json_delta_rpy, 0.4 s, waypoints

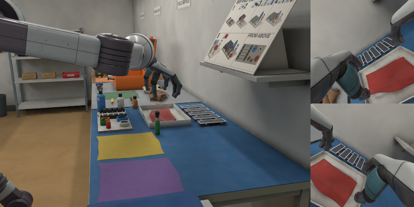R 781 223 153, 0 1 -100, 100 4 0, 75, tips 21 10 153, 30 106 155, 6 106 154. L 771 422 152, 0 0 -100, -100 -3 0, 75, tips 21 -10 154, 30 -106 155, 5 -106 155. Base. Camera 512 -1118 455, 16 96 -25, 99 -17 -2

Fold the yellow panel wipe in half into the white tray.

{"right": {"position": {"x": -0.7, "y": -3.9, "z": 0.0}, "rotation": {"roll": -0.1, "pitch": 0.2, "yaw": 0.0}, "grip": 0.61, "thumb": {"thumb_x": 0.0, "thumb_y": 2.0, "thumb_z": 0.0}, "index": {"index_x": 0.0, "index_y": 0.2, "index_z": 0.0}, "middle": {"middle_x": 0.0, "middle_y": -1.1, "middle_z": 0.0}}, "left": {"position": {"x": -2.6, "y": -3.6, "z": 0.0}, "rotation": {"roll": -0.3, "pitch": 0.2, "yaw": 0.0}, "grip": 0.61, "thumb": {"thumb_x": 0.0, "thumb_y": -2.0, "thumb_z": 0.0}, "index": {"index_x": 0.0, "index_y": -0.2, "index_z": 0.0}, "middle": {"middle_x": 0.0, "middle_y": 0.9, "middle_z": 0.0}}, "base": {"forward": 0.8, "left": 0.2, "turn_left": 0.0}}
